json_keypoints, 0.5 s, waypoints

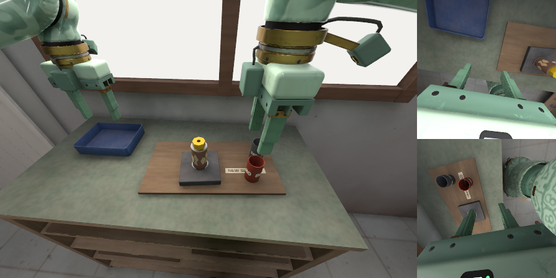R 439 -60 248, 0 0 -100, -99 -11 0, 52. L 526 311 213, -1 0 -100, 0 -100 0, 66. Base. Head 6 41. Camera 228 9 415, 75 8 -66, 10 -99 0
{"right": {"points": [439.4, -59.9, 367.9, 475.1, -55.7, 247.8, 403.2, -63.8, 248.0]}, "left": {"points": [528.0, 310.5, 333.5, 526.3, 267.5, 213.4, 526.3, 353.9, 213.5]}, "base": [0.0, 0.0, 0.000], "head": [0.102, 0.714]}

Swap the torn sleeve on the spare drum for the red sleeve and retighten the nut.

{"right": {"points": [480.0, -7.2, 340.5, 503.4, -35.7, 220.7, 457.8, 20.5, 220.3]}, "left": {"points": [534.7, 314.9, 333.3, 534.0, 272.4, 213.1, 533.9, 358.8, 213.6]}, "base": [0.2, 0.1, 0.000]}
